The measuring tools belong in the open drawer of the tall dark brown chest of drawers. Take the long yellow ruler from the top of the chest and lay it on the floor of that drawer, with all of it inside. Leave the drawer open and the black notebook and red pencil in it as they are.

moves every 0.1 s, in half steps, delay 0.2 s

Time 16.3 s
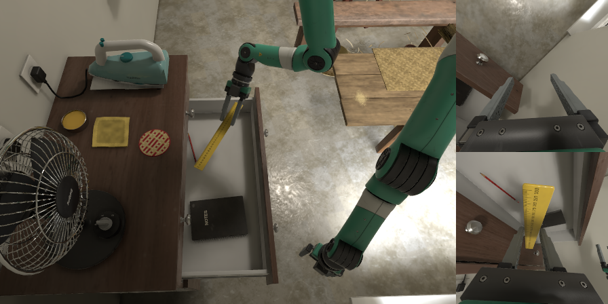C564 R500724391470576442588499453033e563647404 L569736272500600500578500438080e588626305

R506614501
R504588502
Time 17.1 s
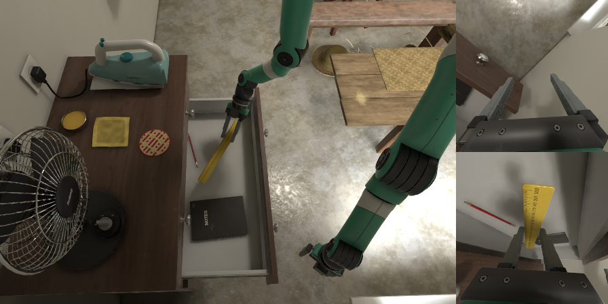C564 R500751391470576443588500453033e547652412 L569736272500600500578500438080e588626305

hold
R500504500 L500504500e500504500
R500516500e503516498 L500518500e500518500
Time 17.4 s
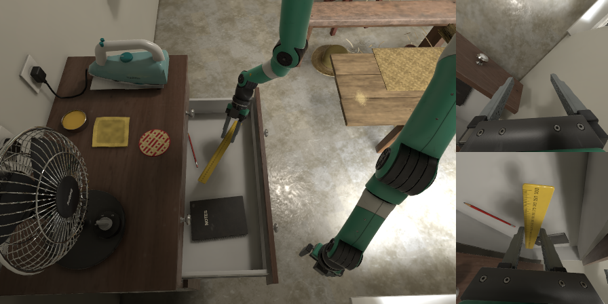C564 R500751391470577443588500453033e547652413 L569736272500600500578500438080e588626305

R500536500e502536499 L500536500e500536500
R500554500e498550501 L500554500e509568513
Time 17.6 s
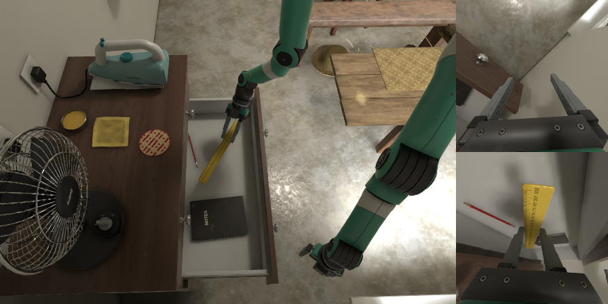C564 R501752391470577443588499453033e547652413 L569736272500600500578500438080e588626305

R500566500e493558504 L499566498e514590526
R500568500e493562504 L499568498e513590525
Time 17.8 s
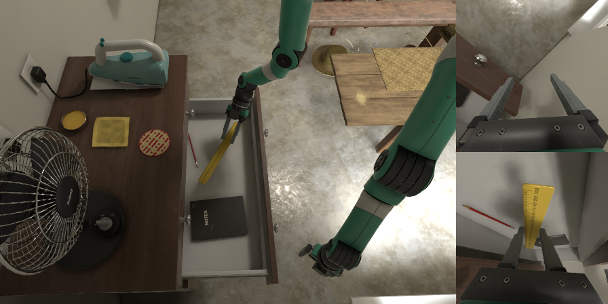C564 R501755391470577443588499453033e547654413 L569739272500600500578500438080e588628305

R500560500e503562498 L500562500e500562500
R500544500e510550494 L500546500e486524478
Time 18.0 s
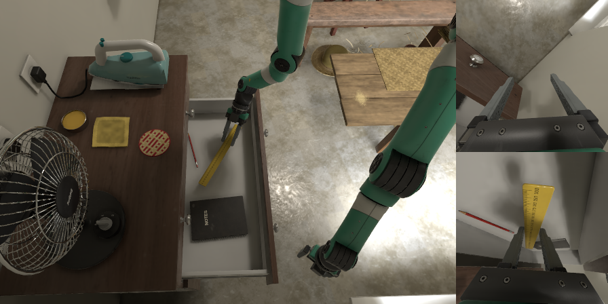C564 R501760391470577443588499453033e546658413 L569744272500600500578500438080e589635307

hold
hold
